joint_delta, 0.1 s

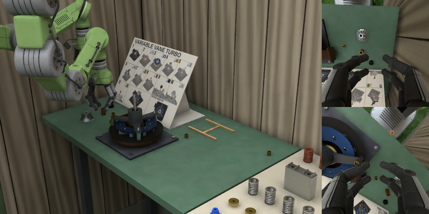R joints -40 -1 34 75 128 137 36, 407 71 119, 0 0 -100, -66 75 0, 21, tips 18 -19 147, 18 18 147, -18 18 147, -18 -19 146. L joints 14 -20 80 46 131 133 28, 480 297 186, 0 0 -100, -2 100 0, 29, tips 19 23 147, 18 -22 147, -18 -23 146, -18 23 147. Torso joints 836. Base. Camera -370 -1286 773, 56 72 -40, 78 -62 -3

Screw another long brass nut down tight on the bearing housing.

R481500517470523469291501t500501500i500500500m500500500r500500500 L500500500500500500500499i500500500m500500500r500500500
